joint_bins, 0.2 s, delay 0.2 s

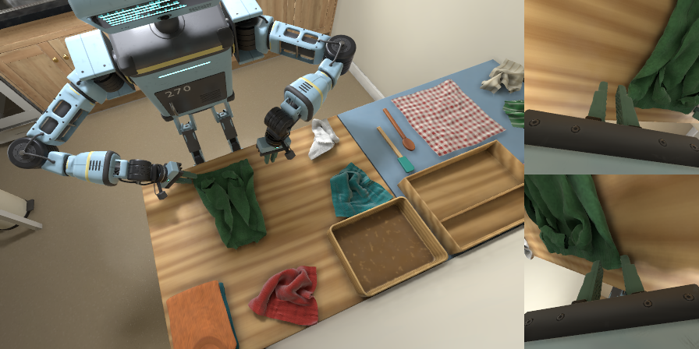R joints 86 62 -97 127 81 -38 59, 339 -133 825, 0 64 -77, -1 -77 -64, 28. L joints 111 50 -99 118 87 -72 68, 425 178 897, -1 -17 -99, 0 -99 17, 14. Torso joints 435. Base. Camera 888 6 1704, -45 13 -88, 37 93 -5

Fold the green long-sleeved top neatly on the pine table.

127 124 129 128 122 127 135 65 128 128 128 128 128 128 128 33 128 128 128 128
